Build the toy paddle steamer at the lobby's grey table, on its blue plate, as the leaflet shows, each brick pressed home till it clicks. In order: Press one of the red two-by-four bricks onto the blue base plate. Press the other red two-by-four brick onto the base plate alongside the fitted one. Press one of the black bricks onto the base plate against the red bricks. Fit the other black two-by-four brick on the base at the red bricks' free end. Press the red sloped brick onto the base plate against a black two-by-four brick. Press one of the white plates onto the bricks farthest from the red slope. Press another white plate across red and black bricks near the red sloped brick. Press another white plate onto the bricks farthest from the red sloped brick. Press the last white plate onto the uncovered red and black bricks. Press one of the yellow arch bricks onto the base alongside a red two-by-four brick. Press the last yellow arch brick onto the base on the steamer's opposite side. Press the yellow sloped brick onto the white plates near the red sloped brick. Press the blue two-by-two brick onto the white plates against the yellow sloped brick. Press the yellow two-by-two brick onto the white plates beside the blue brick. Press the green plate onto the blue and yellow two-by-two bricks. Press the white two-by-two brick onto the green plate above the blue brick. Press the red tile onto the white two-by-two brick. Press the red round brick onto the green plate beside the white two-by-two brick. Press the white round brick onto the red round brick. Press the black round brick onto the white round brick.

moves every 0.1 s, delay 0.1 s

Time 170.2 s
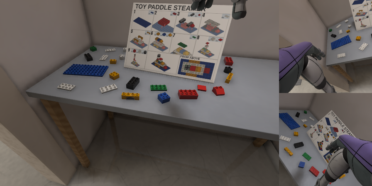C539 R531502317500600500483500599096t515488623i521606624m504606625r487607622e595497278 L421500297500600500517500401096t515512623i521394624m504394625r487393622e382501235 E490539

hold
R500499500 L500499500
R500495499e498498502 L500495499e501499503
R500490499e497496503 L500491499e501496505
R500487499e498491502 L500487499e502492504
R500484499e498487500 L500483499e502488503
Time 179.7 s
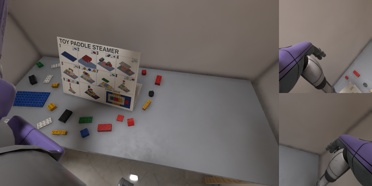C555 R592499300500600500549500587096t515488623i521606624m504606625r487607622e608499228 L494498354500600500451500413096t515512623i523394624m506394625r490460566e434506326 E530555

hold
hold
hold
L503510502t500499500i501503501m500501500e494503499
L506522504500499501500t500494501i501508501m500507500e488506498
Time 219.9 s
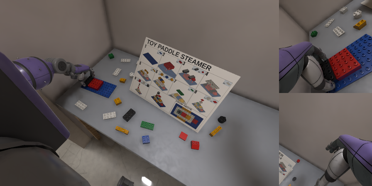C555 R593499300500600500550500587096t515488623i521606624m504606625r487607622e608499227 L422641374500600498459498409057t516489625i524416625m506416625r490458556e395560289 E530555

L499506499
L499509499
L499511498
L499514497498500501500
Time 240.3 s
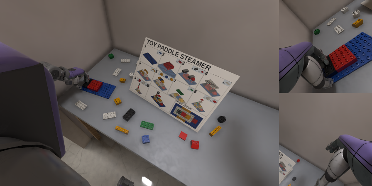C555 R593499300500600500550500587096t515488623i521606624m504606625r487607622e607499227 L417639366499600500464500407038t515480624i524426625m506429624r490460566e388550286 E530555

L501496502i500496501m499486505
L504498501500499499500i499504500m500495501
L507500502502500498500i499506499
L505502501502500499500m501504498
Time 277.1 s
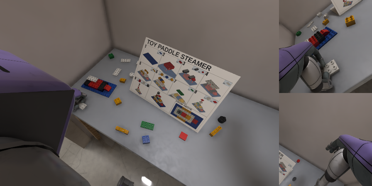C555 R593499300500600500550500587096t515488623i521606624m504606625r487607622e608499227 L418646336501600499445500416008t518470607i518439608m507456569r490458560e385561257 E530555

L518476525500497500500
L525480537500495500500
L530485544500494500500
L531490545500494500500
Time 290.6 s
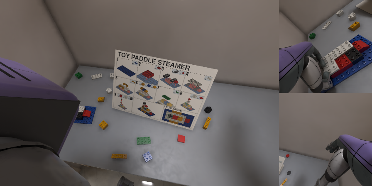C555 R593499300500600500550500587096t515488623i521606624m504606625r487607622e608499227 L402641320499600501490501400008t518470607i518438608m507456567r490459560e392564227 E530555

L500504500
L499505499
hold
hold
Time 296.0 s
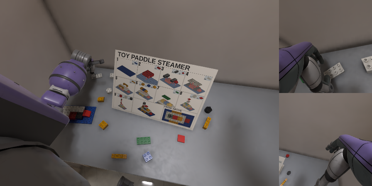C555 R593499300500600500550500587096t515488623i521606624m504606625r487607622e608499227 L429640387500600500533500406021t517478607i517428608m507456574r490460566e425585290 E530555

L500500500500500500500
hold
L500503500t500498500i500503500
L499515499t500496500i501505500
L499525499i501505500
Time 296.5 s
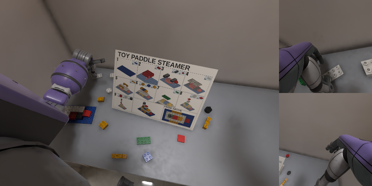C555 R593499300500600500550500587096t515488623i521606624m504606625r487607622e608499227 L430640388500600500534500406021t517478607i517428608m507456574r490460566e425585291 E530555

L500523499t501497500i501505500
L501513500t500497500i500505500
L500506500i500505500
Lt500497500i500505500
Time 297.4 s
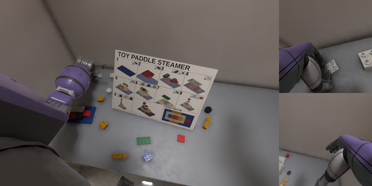C555 R593499300500600500550500587096t515488623i521606624m504606625r487607622e608499227 L429649388500600500533500406009t517471606i518439607m507456574r490460566e428586291 E530555

Li500502500m500500497r500500497
L500500500t500499499m500500497r500500497
Lr500499498
hold
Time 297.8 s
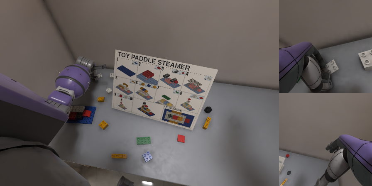C555 R593499300500600500550500587096t515488623i521606624m504606625r487607622e608499227 L429649388500600500533500406008t517471606i518439608m507456570r490460562e428586291 E530555

hold
L500491499
L499481495500501500500
L497476482500503500500
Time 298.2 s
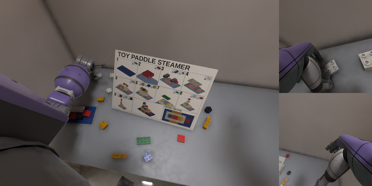C555 R593499300500600500550500587096t515488623i521606624m504606625r487607622e608499227 L429646387500600500533500406008t517471606i518439608m507456569r490459561e428586291 E530555

L495479466499505500500
L493484452499508499500
L492488445500509499500i500504498m500500499r500500499
L491492441500510500500i501504498
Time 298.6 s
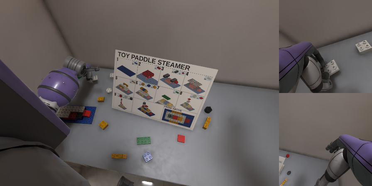C555 R593499300500600500550500587096t515488623i521606624m504606625r487607622e608499227 L427639375500600500527500404008t517471606i518439608m507456569r490459561e417587278 E530555

L491494442499511500500t500498499m500500498r500500498
L491495442499511500500i501505498m500499498r500499498
L491496441499511500500m500499498
L491496442500510499500m500500498r500499499
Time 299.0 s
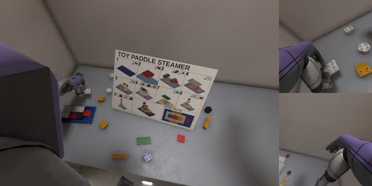C555 R593499300500600500550500587096t515488623i521606624m504606625r487607622e608499227 L423635346500600500509500400008t517471607i518439608m507456566r490458559e404584253 E530555

L492497444500509499500r500500499
L492502448499508500500
L493506459499506500500
L495511473500504500500i500504498
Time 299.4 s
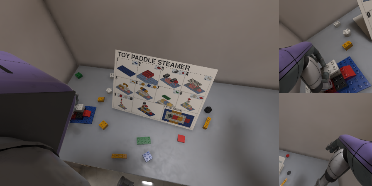C555 R593499300500600500550500587096t515488623i521606624m504606625r487607622e608499227 L420634326500600500497500400008t517471607i518439608m507456565r490458558e397573231 E530555

L498513487t500500499i500503498m500500501r500500501
L500510496m500500502r500500502
Lr500501502
L500501500499500500500t500499499m500500502
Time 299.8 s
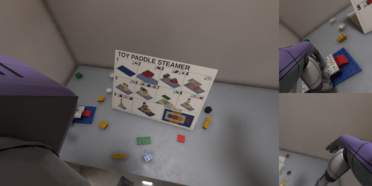C555 R593499300500600500550500587096t515488623i521606624m504606625r487607622e608499227 L419639318500600500494500400009t517471607i518439608m507456566r490458559e398570224 E530555

hold
hold
L499504502500500499500
L498508504500501499500
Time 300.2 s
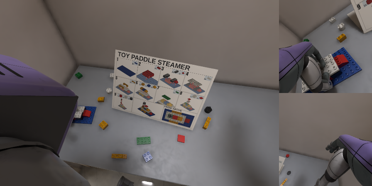C555 R593499300500600500550500587096t515488623i521606624m504606625r487607622e608499227 L419639318500600500494500400009t517471607i518439608m507456568r490459560e398570224 E530555

L498507503
L499503502
L500501501
L500502500
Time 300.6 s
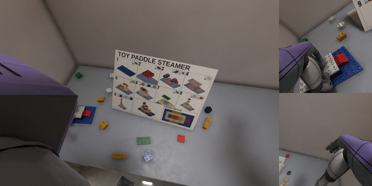C555 R593499300500600500550500587096t515488623i521606624m504606625r487607622e608499227 L418641319501600500493500400009t517471607i518439608m507456568r490459560e397571226 E530555

L499504499
L499505499
L499505499
hold
hold
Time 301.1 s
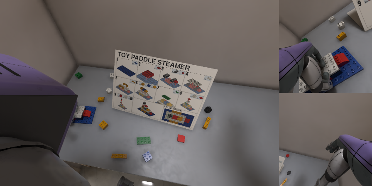C555 R593500300500600500550500587096t515488623i521606624m504606625r487607622e608499227 L418642319501600500493500400009t517471606i518439607m507456568r490459560e397571226 E530555

L500502500i500502500
L500500500t500500501i500501500
L500499500t500501500i500499500
Lt500502500i500498500
L500497500t500503500i500497500
L500494500t500501500i499496500m500500503r500501502
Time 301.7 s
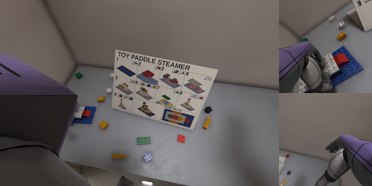C555 R593499300500600500550500587096t515488623i521606624m504606625r487607622e608499227 L418642319501600500493500400010t517472606i518438607m507456568r490459560e397571226 E530555

Lm500500504r500501504
Lt500499500m499500505r500501505
Lr500500504
Li500499501m500500502
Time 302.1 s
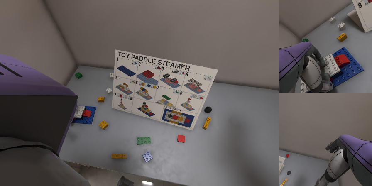C555 R593499300500600500550500587096t515488623i521606624m504606625r487607622e608499227 L418640319501600500493500400013t517473606i517434607m507456571r490460562e397570226 E530555

Lt500497500i500502501m500500502
Lt500495500i500505501r500500501
L499501499500499501500i501505500
Lt500497500i501506500
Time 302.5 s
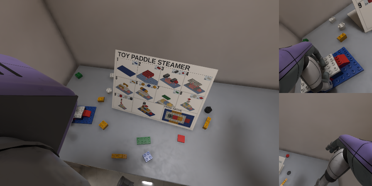C555 R593499300500600500550500587096t515488623i521606624m504606625r487607622e608499227 L418640319501600500493500400010t517471607i517436608m506456574r490460566e397570226 E530555

Lt500498500i501506500
Li500506500
Lt500498500i500506500
Lt500497500i501506499
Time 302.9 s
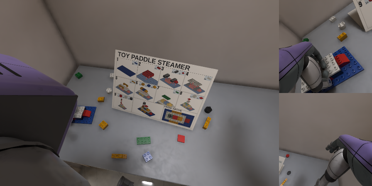C555 R593499300500600500550500587096t515488623i521606624m504606625r487607622e608499227 L418640319500600500494500400002t517467607i518443609m506456574r490460566e397571226 E530555

Lt500496500
L500502499
L500503499t500496500
L500506499
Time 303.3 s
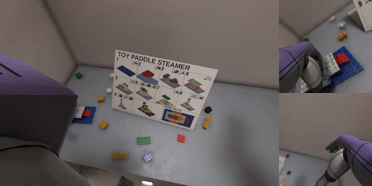C555 R593499300500600500550500587096t515488623i521606624m504606625r487607622e608499227 L418641319500600500494500400000t517463607i519448608m506456574r490460566e397571225 E530555

L500509499t500496500
L499511498499500500500
L499514497498499500500t500497500
L498515497t500497501
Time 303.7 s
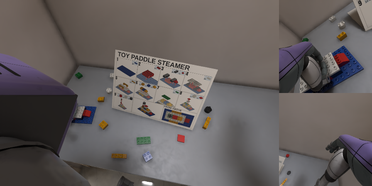C555 R593500300500600500550500587096t515488623i521606624m504606625r487607622e608499227 L418642319500600500494500400000t517460606i520449606m506456575r490460566e398571226 E530555

L498517496497500501500t501500500m500500499
L498517496497500501500t501497499i500502500m500500497r500500498
Lt501495499i500504500r500500497
Lt501495499m500500497
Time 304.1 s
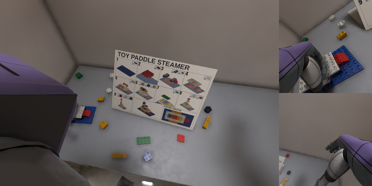C555 R593500300500600500550500587096t515488623i521606624m504606625r487607622e607499227 L417642320500600500494500400000t517460604i520449604m506456573r490460566e398572227 E530555

L498516495m500500497r500500497
L498514496t501495500i500503502
L499503498t501503508i498495510m500500499r500500499
L500491500t498522518i495474520m500500502r500500502
L500487501t493538518i494460519m500501504r500500504
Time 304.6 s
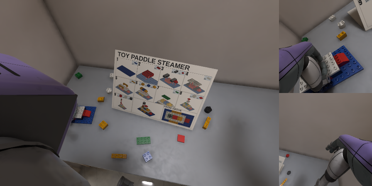C555 R593500300500600500550500587096t515488623i521606624m504606625r487607622e608499227 L418641319500600498494498400000t518461608i519448609m506456569r490460562e397571226 E530555

L500489501t498537513i496460512r500500504
L500492500t501525504i500471503m500500502
L500490501t502510500i502485499m500499501
L500492500t500503500i501497500
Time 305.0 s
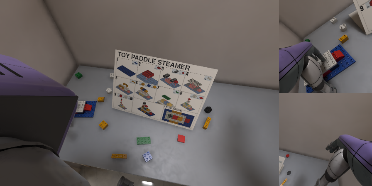C555 R593499300500600500550500587096t515488623i521606624m504606625r487607622e608499227 L418636319499600498494498400056t516501625i515404625m506457573r490460566e396570226 E530555

Li500502500m500500501
hold
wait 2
B499500499
B494499491
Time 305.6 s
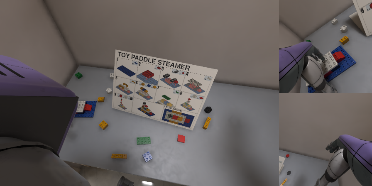C555 R593499300500600500550500587096t515488623i521606624m504606625r487607622e608499227 L418635319499600498494498400057t515502624i515404625m506457574r490460566e396569226 E530555

B484499476
B472500458
B463500445
B458500436
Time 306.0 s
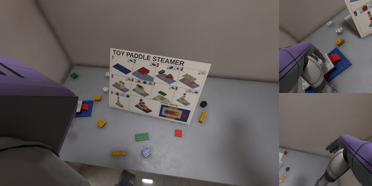C555 R593500300500600500550500587096t515488623i521606624m504606625r487607622e607499226 L418635319499600497494497400057t515502624i515404625m506457574r490460566e395569225 E530555

B456500434
B459500437
B464500445
B473500458
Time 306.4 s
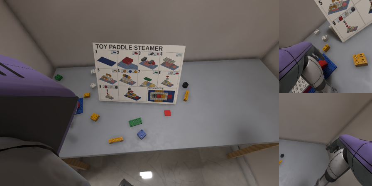C555 R593499300500600500550500587096t515488623i521606624m504606625r487607622e607499222 L418635319499600498494498400057t515502624i515404625m506457574r490460566e395569227 E530555

B483500474
hold
hold
hold
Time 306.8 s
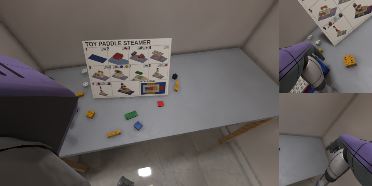C555 R593499300500600501550499587096t515488623i521606624m504606625r487607622e608499227 L418635319499600498494498400057t515502624i515404625m506457574r490460566e396569227 E530555

hold
hold
hold
hold
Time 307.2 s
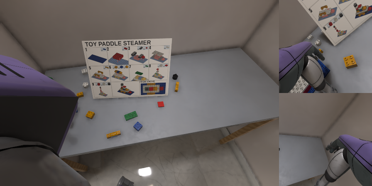C555 R593499300500600500550500587096t515488623i521606624m504606625r487607622e608499227 L418635319499600498494498400057t515502624i515404625m506457574r490460566e396569226 E530555

L510500500500503500500
L522500500500507500500
L534500500500512500500
L544500499500517500500
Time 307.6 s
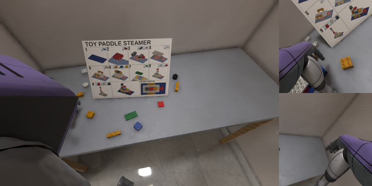C555 R593499300500600500550500587096t515488623i521606624m504606625r487607622e608499227 L422635319499600498490498401057t515502624i515404625m506457574r490460566e396570227 E530555

L551500499500523500500
L555500499501526499500
L554500499500528499500
L554500498500529499500
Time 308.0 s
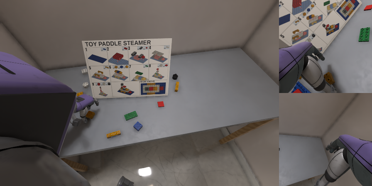C555 R593499300500600500550500587096t515488623i521606624m504606625r487607622e608499227 L444635319498600499459498409057t515502624i515404625m506457574r490460566e394571236 E530555

L554500496500529499500
L552501490500529498500
L541502475500529498500
L527503462500527499500
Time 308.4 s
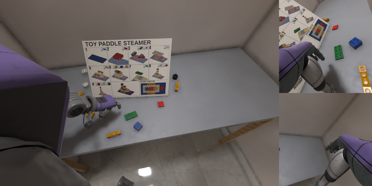C555 R593499300500600500550500587096t515488623i521606624m504606625r487607622e608499227 L467635316499600500424499435057t515502624i515404625m506457574r490460566e392571255 E530555

L507503459500522499500
L490504463499517499500
L485503473499512499500
L488502483500507499500
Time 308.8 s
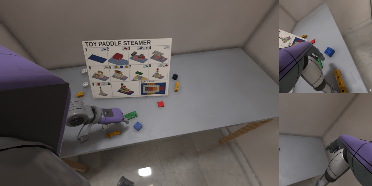C555 R593499300500600500550500587096t515488623i521606624m504606625r487607622e608499227 L471636300500600500407500464057t515502625i515404625m506457574r490460566e387563260 E530555

L493501491500503500500
hold
hold
hold
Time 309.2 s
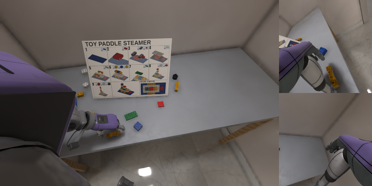C555 R593499300500600500550500587096t515488623i521606624m504606625r487607622e608499227 L468637296500600500405500470057t515502624i515404625m506457574r490460566e384557261 E530555

hold
L499512500t500498500i500504500
L499522501499501500500t500496500i500506500
L500520501t500496500i500506499
L500513501500500500500t500496499i500506494
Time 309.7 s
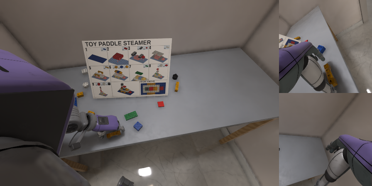C555 R593499300500600500550500587096t515488623i521606624m504606625r487607622e608499227 L468642296500600500404500470053t515500625i515408625m506457574r490460566e385559262 E530555

Lt500496497i500505493
Lt500495494i500504492
Lt500495493i500504492
Lt500497494i500504492
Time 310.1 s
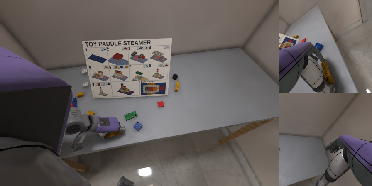C555 R593499300500600500550500587096t515488623i521606624m504606625r487607622e608499227 L468645296500600500404500470044t515495623i515415619m506457574r490460566e386561262 E530555

Lt500496498i500502501
Lt500491501i500507503m500500498r500500498
Lt501485501i502513502m500500497r500500497
Lt501483499i502516498m500500497
